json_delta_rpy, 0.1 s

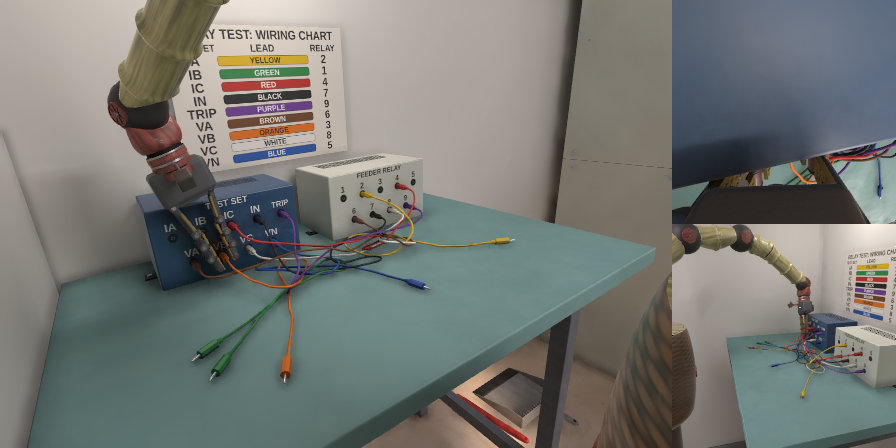R 772 134 53, -5 -29 -96, -8 -95 29, 22. Base. Camera 138 338 309, 76 -56 -32, -61 -79 -7

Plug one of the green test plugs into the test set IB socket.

{"arm": {"position": {"x": -3.2, "y": 4.7, "z": 12.9}, "grip": 0.32}}
